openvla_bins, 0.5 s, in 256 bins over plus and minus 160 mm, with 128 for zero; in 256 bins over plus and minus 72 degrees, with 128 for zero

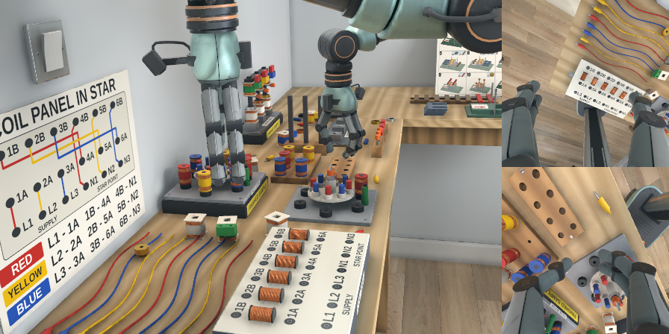R 202 -42 1295, 6 94 33, 67 20 -71, 38, tips 0 -28 145, 12 27 147, -12 28 146. L -35 -18 696, 6 94 32, -13 -31 94, 126, tips 0 75 145, 12 -74 147, -12 -74 147. Base. Camera 1288, -5 -94 -32

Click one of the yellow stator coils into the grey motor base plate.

97 106 212 129 137 132 77 128 128 128 128 128 128 128 128 128 128 128 128 128 128 128 255 128 128 128 128 128 128 128 128 128 128 128 128
